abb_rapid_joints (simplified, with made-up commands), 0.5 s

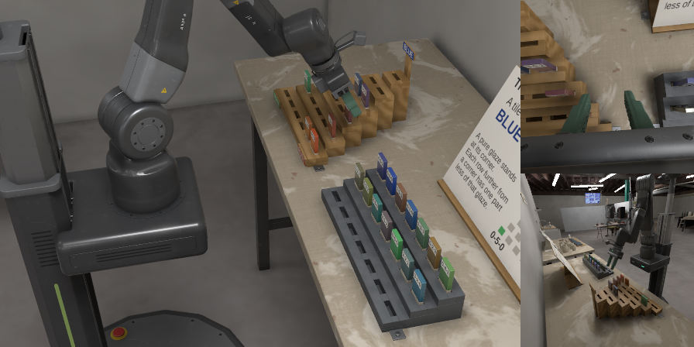R joints -21 30 114 -47 14 65, 540 98 978, 48 0 -88, 0 -100 0, 45. Torso joints 487. Base. Camera 88 -1206 1802, 14 79 -59, 98 -20 -3
MoveAbsJ [-21.2,29.8,113.8,-47.1,13.5,65.2], v10, fine, tool0;
g_MoveTo 44.9;
Set_torso [487.4];
Set_base [0.0,0.0,0.0];

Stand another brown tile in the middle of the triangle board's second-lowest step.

MoveAbsJ [-13.2,29.6,102.8,-6.4,33.3,17.9], v400, fine, tool0;
Set_base [0.0,0.1,0.0];
